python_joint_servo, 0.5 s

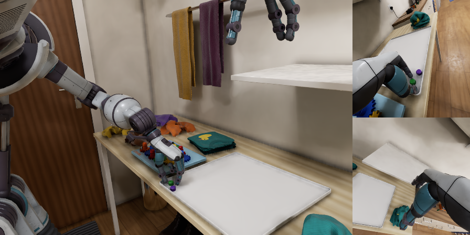R joints 127 77 -93 124 80 -80 48, 566 -353 524, 0 0 -100, 100 0 0, 119, tips 21 -14 152, 30 130 154, 6 130 155. L joints 53 48 -80 123 30 -52 38, 456 19 25, -5 -5 -100, -71 70 0, 15, tips 21 -33 153, 23 -83 155, 9 -54 93. Torso joints 550. Camera 165 -845 518, 35 90 -26, 92 -38 -8
right.servo_j([2.212, 1.351, -1.619, 2.167, 1.397, -1.396, 0.832])
right.gripper.move(0.119)
right.move_thumb(0.021, -0.014, 0.152)
right.move_index(0.030, 0.130, 0.154)
right.move_middle(0.006, 0.130, 0.155)
left.servo_j([0.919, 0.833, -1.399, 2.148, 0.526, -0.902, 0.668])
left.gripper.move(0.015)
left.move_thumb(0.021, -0.033, 0.153)
left.move_index(0.023, -0.083, 0.155)
left.move_middle(0.009, -0.054, 0.093)
torso.move(0.550)

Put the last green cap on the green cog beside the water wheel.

left.gripper.move(0.008)
left.move_thumb(0.021, -0.039, 0.153)
left.move_index(0.024, -0.077, 0.155)
left.move_middle(0.009, -0.055, 0.092)
